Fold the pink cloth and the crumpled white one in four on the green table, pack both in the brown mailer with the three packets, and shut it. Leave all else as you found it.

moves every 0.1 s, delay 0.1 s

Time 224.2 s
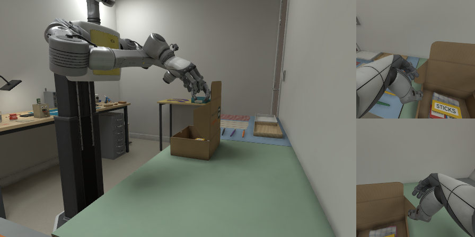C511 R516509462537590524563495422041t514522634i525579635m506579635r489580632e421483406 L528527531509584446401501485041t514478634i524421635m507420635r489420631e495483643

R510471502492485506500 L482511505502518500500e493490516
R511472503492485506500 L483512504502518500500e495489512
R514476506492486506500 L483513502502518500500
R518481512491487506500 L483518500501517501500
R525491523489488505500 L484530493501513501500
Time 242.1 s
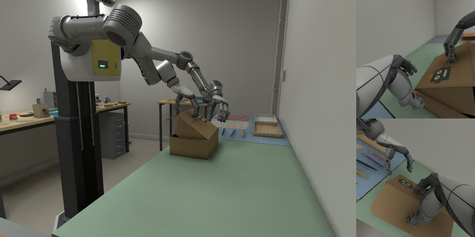C511 R509543506499599515594507467073t512508634i525596636m507598635r488595631e453459430 L548554521468589468454515588079t511497634i525401636m507401635r489401631e508468618

Rt499497500i500502500 L506517489509505503500
L500526492505503501500
L496529495502501500500
Rm500499500 L493526498
Rt500504500i500498500r500499500 L491517500
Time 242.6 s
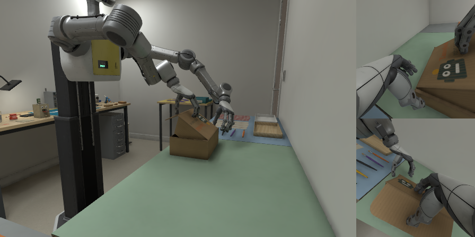C511 R509543506499599515594506467078t511505634i525598636m507599636r488595631e453459430 L551564516461590483461500592079t511497634i525401636m507401635r489401631e510472598

R500503499499500497500t500505500i500497500m500498499 L491508501
R504509498497500492500t500505500
R509513496497500490500t500504500m500498500r500499500
R512515495498500493500t500504500i500499500m500498500e501513504
R514514494499500498500t500503500e502508505
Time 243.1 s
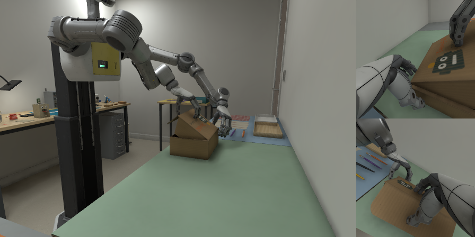C511 R512546505508599512594497467074t511506634i525595636m507597635r488594631e453464430 L548569516461591483461500592079t511497634i525401636m507401635r489401631e509475599

R516512494501500502500t500503500m500499500e501506503 L498500500
R513510494502500504500t500503500i500501500e501503502 Li500501500
R507506496
hold
hold
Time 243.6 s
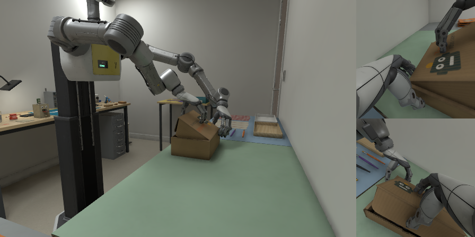C511 R518551503506599512594498467080t510500633i525595636m507597635r489594631e454466432 L548569516461591483461500592079t511497634i525401635m507401635r489401631e509475599

Rt501506501
hold
Li500502500
L498499500
Ri500501500
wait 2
R500509499498500494500t501508501i500499500
R500516499496501488500t501509501
R497518500495501486500i500498500
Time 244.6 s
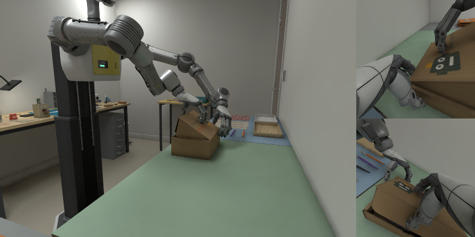C511 R519551503508599512594497467081t510500634i525596636m507597635r489594631e454468432 L548569516461591483461500592079t511497634i524401635m507401635r489401631e509475599

R495516501495500486500e497527507 Li501503500
R496510501497500490500t501508500
Rt501507500i500501500
R500501500
Rt501505501 Li502503501
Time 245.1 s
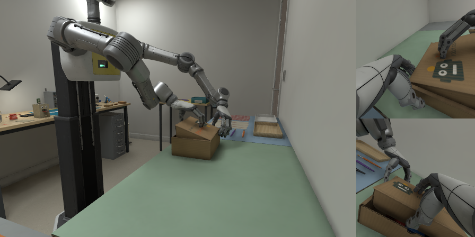C511 R518558503528596505591475467079t511501633i525595636m507597635r489594631e452479434 L549569516461591483461500592079t511497634i524401635m507401635r489401631e509475599

R500500499500500501500
R497497499502500506500 L497499500500501500500
R494493498504500511500i500501500
R491493499505500513500r500499500e502481495
R489496500506500514500t501511500i500498500m499495500r500499500
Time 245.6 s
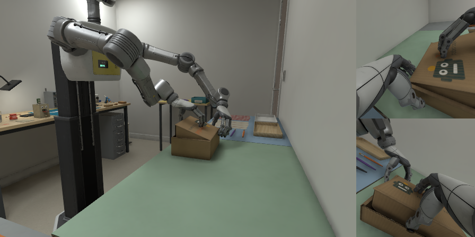C511 R517557503520598507593483467082t510500634i525596636m507600635r489596631e452475433 L548569516461591483461500592079t511497634i526402636m507401635r489401631e509475599

R489499502506500515500t501514500i500495500m499492500r500498500 Li500501500
R489503503505500515500t501514500 Li499499499
R489506504505500513500t500512500i500496500 Li499498499
R490508503504501511500t500508500i500497500m499490500r500498500 Li499498500
R493508502503501508500t499494500i500503500m500496501r500499500
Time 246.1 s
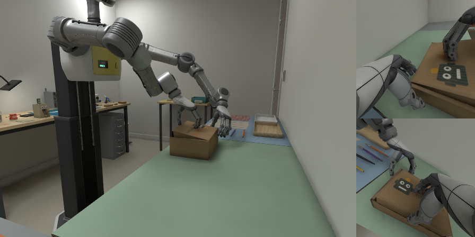C511 R511557505496599516594509467066t512513634i525592636m507598635r489596631e453469431 L548569516461591483461500592078t511497634i525403635m507401635r489401631e509475599

R495507501t498488500i500508500m500502501r500503500e502500503
R497505500m500505501r500504500 L499499500
R498502500500500501500r500504500
Rm500505501
hold
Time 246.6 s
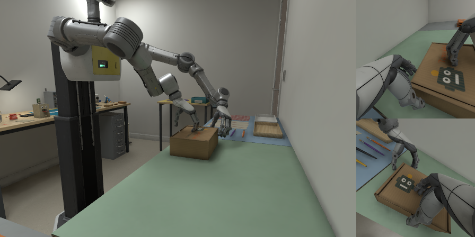C511 R508559505489598519593517467077t511504634i525598636m507597635r489599631e453468432 L548569516461591483461500592079t511497634i525402636m507401635r489401631e509475599

R499497499 L499495500
R498480496500499500500m499505501 L502476503
R497461491500499499500m499503500 L505457508501498499500
R492459478500498498500m500499499e486469477 L497452518502492498500
R487467465500497497500e477472469 L486456527504487496500
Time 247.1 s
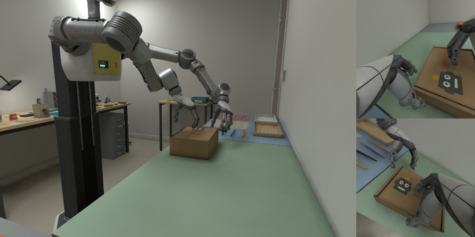C511 R508551504489598519593516467080t511503634i525598636m506601636r489599631e452462429 L550560518462591483460500592079t511497634i525402636m507401635r489401631e511467602

R484475458500496496500m500498500e468478464 L479463531504485495500
R484479454500496496500m500499500e462482463 L477470532504484495500
R484481453500496496500 L476474532505484496500
R485482453500496496500 L476475532505484496500
R485480454500496495500e455482472 L477473532505484495500
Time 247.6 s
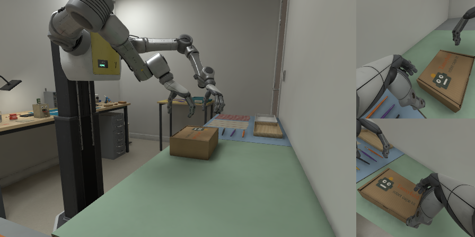C511 R501537481496598518596509474079t511503634i525598636m506599635r489599631e434450409 L541541534476595481435499576079t511497634i525402636m507401635r489401631e506441626

R484480455499496495500 L476473532505484495500
R484480455499496496500 L476474532505483496500
R485482458500496496500 L478476530505485496500e482477520
R491489474 L487486519504491498500e489490514
R497497492 L495496507
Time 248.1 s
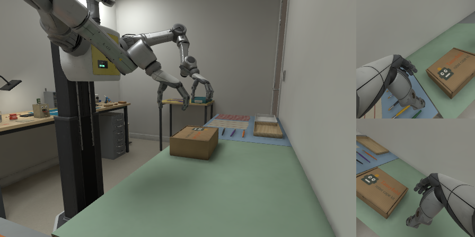C511 R493527456503598517598500482079t511503634i525598636m506599635r489599631e407441396 L529527552491598483415501552079t511497634i525402636m507401635r489401631e495422640

hold
hold
R499499500
hold
hold
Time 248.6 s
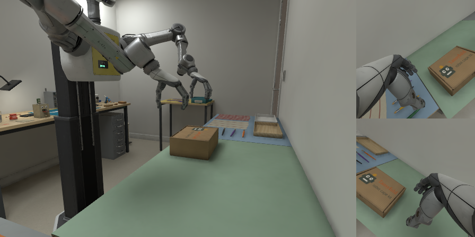C511 R493526454503598517598500482079t511503634i525598636m506599635r489599631e405440395 L528526553491598485413500550079t511497634i525402636m507401635r489401631e494421641

L498498501
hold
hold
hold
L499499500
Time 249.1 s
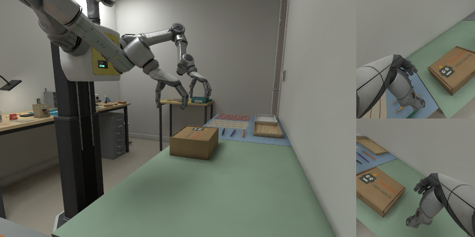C511 R493526454503598517598500482079t511503634i525598636m506599635r489599631e405440395 L528526553491598485413500550079t511497634i525402636m507401635r489401631e494421642

hold
hold
hold
hold
hold
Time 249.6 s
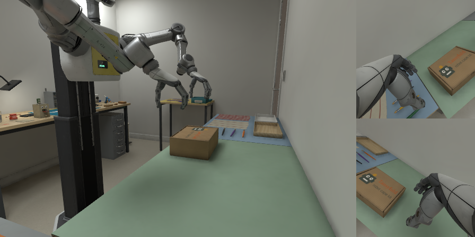C511 R493526454503598517598500482079t511503634i525598636m506599635r489599631e405440395 L528526553491598485413500550079t511497634i525402636m507401635r489401631e494421641

hold
hold
